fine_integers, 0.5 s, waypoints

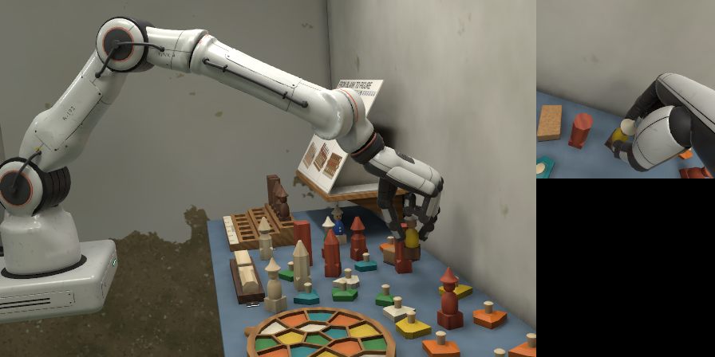R 800 -168 105, 5 19 -98, 98 -19 1, 9, tips 21 46 176, 22 88 178, 10 64 89, -14 60 80, -31 60 72. Base. Camera 398 -1310 433, 11 98 -17, 99 -12 -8
79991,-16780,10465,-23237,-19149,-2401,887,2140,4597,17596,2206,8846,17788,961,6383,8902,-1418,6032,7985,-3134,5959,7217,0,0,0

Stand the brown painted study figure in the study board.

78644,-17286,10478,-26459,-14983,-2618,0,2249,5799,17257,2314,7620,17379,957,6386,8892,-1478,5998,8039,-3081,5958,7203,7,-21,-4
